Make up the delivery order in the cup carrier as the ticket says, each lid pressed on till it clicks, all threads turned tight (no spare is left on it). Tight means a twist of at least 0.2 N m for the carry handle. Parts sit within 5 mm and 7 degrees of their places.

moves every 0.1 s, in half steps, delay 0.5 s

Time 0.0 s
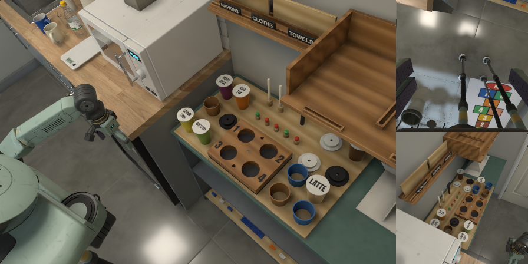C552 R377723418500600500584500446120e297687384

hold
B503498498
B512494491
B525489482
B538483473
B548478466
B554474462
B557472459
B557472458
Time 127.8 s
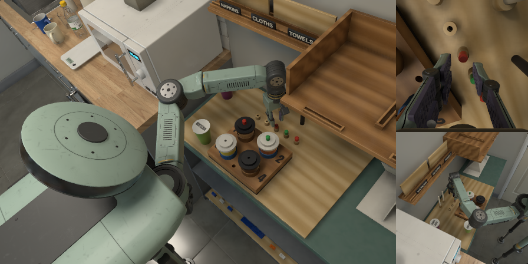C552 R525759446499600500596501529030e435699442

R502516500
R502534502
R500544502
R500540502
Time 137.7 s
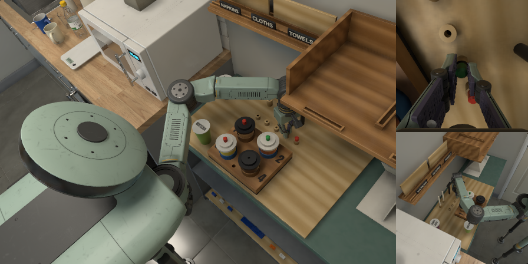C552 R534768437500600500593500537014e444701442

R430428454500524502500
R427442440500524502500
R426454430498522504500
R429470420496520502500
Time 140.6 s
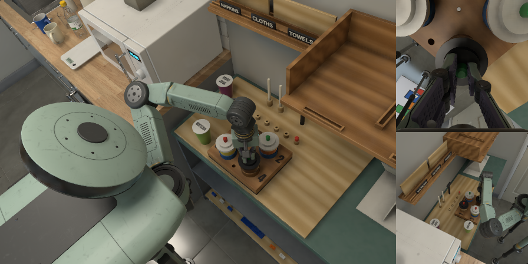C552 R494743398501600500600499495014e412688436

hold
R500490500
R500468500
R501456512500494498500
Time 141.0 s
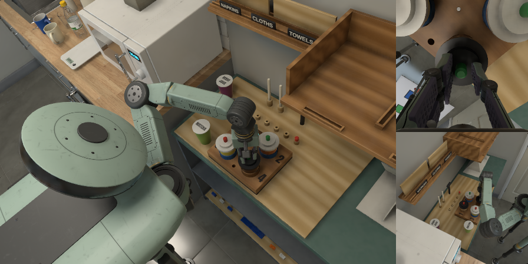C552 R494743398500600500600500495030e412688436

R504460532497486492500
R507472562494476487500
R510480587490464481500
R514484603487456477500e441530491
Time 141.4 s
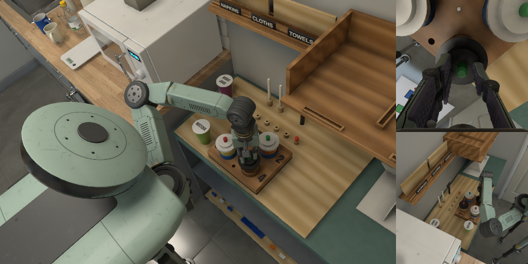C552 R494741398500600500600500495030e412688436

R514486605485456477500
R514486607485456477500
R514486609483454478500
R512486609482454480500
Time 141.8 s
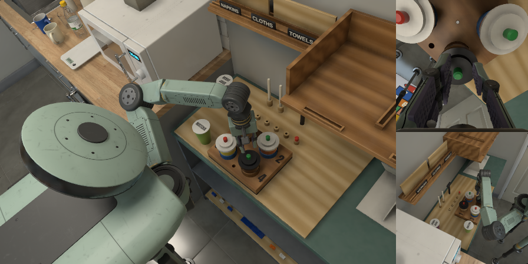C552 R495734407507600497599493507030e407688435

R514488607480456480500
R514488607478458480500
R515488611474458481500
R514488607474460481500
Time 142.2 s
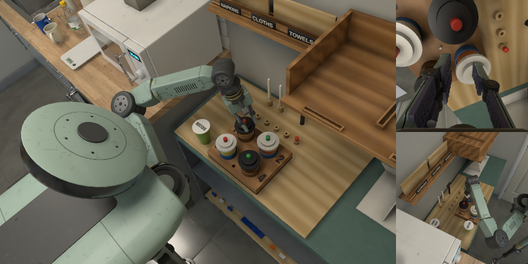C552 R498731429525596491590481540030e397695434

R516488609472458481500
R518490605470462483500
R518490605468462483500
R518494593472468485500
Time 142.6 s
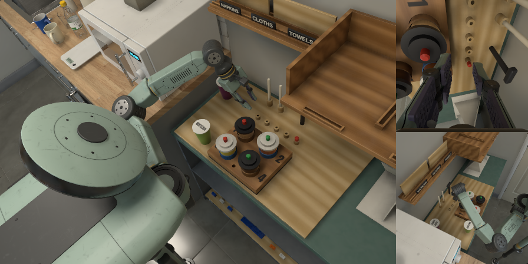C552 R501728452541590486570479568030e394702434

R518502566479476488500
R518508538487484491500
R518512514494492497500
R514510498
